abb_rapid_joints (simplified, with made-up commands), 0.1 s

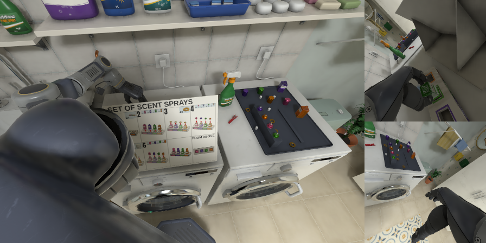R joints 95 50 -58 131 62 -101 11, 345 -341 255, 0 0 -100, 100 0 0, 96, tips 15 -12 123, 21 106 124, 4 106 125, -13 107 122, -28 104 102. L joints 85 78 -100 45 125 -82 -105, 374 565 94, 0 0 -100, -52 85 0, 26, tips 16 -25 124, 24 -66 125, 7 -66 125, -10 -43 56, -22 -42 51. Torso joints 670. Base. Head 39 52. Camera 91 49 674, 48 39 -79, 63 -78 0
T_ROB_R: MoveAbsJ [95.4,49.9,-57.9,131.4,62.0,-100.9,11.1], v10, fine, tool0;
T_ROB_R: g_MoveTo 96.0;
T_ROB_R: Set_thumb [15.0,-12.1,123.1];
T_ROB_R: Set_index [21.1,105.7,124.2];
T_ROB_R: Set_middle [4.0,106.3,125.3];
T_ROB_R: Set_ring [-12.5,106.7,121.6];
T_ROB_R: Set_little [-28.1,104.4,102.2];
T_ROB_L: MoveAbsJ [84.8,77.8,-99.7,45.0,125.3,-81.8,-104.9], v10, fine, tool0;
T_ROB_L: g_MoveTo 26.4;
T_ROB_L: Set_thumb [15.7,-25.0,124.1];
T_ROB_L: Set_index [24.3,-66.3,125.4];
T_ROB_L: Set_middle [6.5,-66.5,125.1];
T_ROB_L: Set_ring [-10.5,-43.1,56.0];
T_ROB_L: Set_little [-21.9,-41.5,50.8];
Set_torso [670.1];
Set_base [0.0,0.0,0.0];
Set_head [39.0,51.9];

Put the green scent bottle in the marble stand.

T_ROB_R: MoveAbsJ [95.4,49.9,-57.9,131.4,62.0,-100.9,11.0], v10, fine, tool0;
T_ROB_R: Set_thumb [14.9,-12.0,123.1];
T_ROB_L: MoveAbsJ [84.5,77.2,-99.7,44.3,124.9,-81.6,-105.5], v40, fine, tool0;
T_ROB_L: g_MoveTo 11.8;
T_ROB_L: Set_thumb [18.3,-49.3,116.9];
T_ROB_L: Set_index [21.8,-54.6,121.6];
T_ROB_L: Set_middle [6.2,-55.2,120.1];
T_ROB_L: Set_ring [-10.7,-43.4,55.9];
T_ROB_L: Set_little [-21.5,-41.5,50.8];
